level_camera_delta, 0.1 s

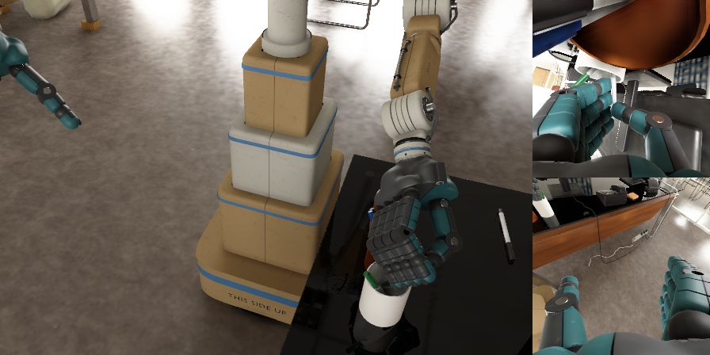R -449 496 675, 33 64 -70, -85 -13 -52, 156, tips 0 -96 181, 43 93 184, 14 93 184, -14 93 184, -43 93 184. L 250 606 448, 1 49 -87, 97 21 13, 0, tips 0 -5 170, 43 -27 185, 14 -27 185, -14 -27 185, -43 -27 185. Camera 744, 0 68 74, 100 0 0

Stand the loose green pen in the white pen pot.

R500500500500500500500 L500500500500500500500t500481485i500514496m500514496r500514496l500514496
